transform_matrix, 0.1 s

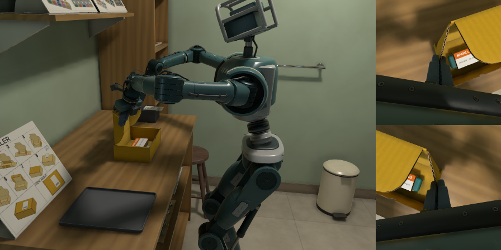R 540 -148 190, 37 23 -90, 55 -84 1, 2. L 535 134 191, 38 -24 -89, -52 -85 1, 2. Base. Camera 111 1383 649, 11 -94 -34, -99 -12 2
right matrix: 0.750 0.549 0.368 0.540 0.500 -0.835 0.228 -0.148 0.433 0.013 -0.901 0.190; gripper: 0.002
left matrix: 0.764 -0.520 0.382 0.535 -0.460 -0.854 -0.242 0.134 0.452 0.009 -0.892 0.191; gripper: 0.002
base: 0.000 0.000 0.000

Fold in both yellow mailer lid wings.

right matrix: 0.860 0.247 0.447 0.533 0.228 -0.969 0.097 -0.130 0.457 0.019 -0.889 0.192; gripper: 0.000
left matrix: 0.882 -0.205 0.425 0.526 -0.179 -0.979 -0.101 0.115 0.437 0.013 -0.899 0.189; gripper: 0.000
